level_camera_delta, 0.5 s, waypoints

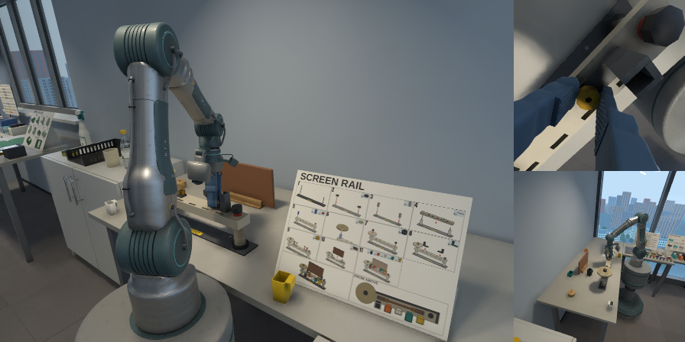R -172 450 981, -4 98 -19, -18 -19 -96, 25. Base. Camera 588, -2 34 94, 100 7 0

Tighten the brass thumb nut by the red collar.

R491500508499628500510 B500500500
